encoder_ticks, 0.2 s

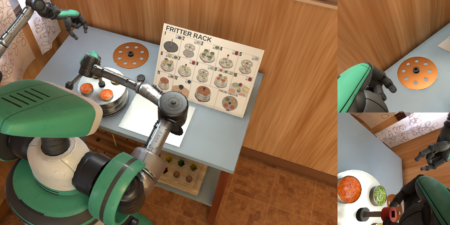R joints 99 2 -86 96 53 -68 24, 456 205 180, 40 -12 -91, 37 93 4, 10, tips 15 29 124, 16 64 125, 6 45 63, -10 43 56, -22 41 51. L joints 72 67 -46 79 95 -71 2, 583 384 204, -6 -34 -94, -99 17 0, 21, tips 14 -21 124, 15 -72 125, 6 -43 74, -10 -40 66, -22 -39 59. Torso joints 233. Base. Camera -188 -495 1213, 49 28 -83, 49 -87 -1
3176,2071,1067,3135,2656,1277,2324,10,15,29,124,16,64,125,6,45,63,-10,43,56,-22,41,51,2867,2812,1530,2943,3134,1239,2070,21,14,-21,124,15,-72,125,6,-43,74,-10,-40,66,-22,-39,59,233,0,0,2048

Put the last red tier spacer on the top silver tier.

3170,2070,1062,3134,2651,1276,2330,0,16,41,121,17,52,121,6,45,62,-11,43,56,-21,41,51,2867,2812,1530,2943,3134,1239,2071,22,14,-21,124,15,-72,125,6,-44,73,-10,-39,65,-21,-39,59,233,0,0,2048
